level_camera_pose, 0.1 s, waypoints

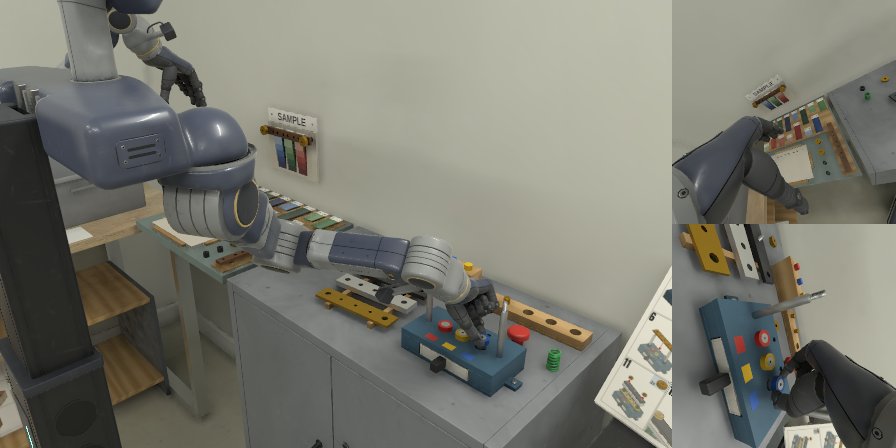R 245 584 833, 45 88 -15, 30 0 95, 11, tips 16 29 124, 15 65 125, 7 45 63, -10 43 56, -22 42 51. L -352 252 1257, 0 100 -1, -54 0 -84, 96, tips 15 12 123, 21 -106 124, 4 -106 125, -13 -107 122, -28 -104 102. Base. Camera 1555, -1 40 92, 100 2 0
R561646458545588485530500595011t500500500i500500500m500500500r500500500l500500500 L412563564500600499446500416096t500500500i500500500m500500500r500500500l500500500 B500500500

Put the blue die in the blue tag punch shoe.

R561649458545588485530500595000t500513496i502487496l501499501 L412563564500600499445500417096
